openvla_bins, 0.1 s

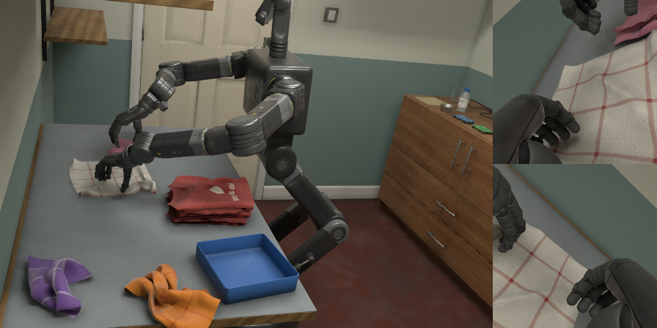R -411 -69 1768, -19 91 36, -90 -2 -43, 36, tips 15 22 125, 21 72 125, 4 72 125, -12 73 122, -28 74 109. L -414 58 1640, -28 83 48, 76 50 -42, 61, tips 14 -9 125, 21 -84 125, 4 -84 125, -12 -85 121, -27 -87 109. Base. Camera 784, 13 -91 -40

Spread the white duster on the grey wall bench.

134 131 125 127 123 128 95 128 128 128 128 128 128 128 128 128 128 128 128 128 128 128 128 128 128 128 128 128 187 128 128 128 128 128 128 128 128 128 128 128 128 128 128 128 128 128 128
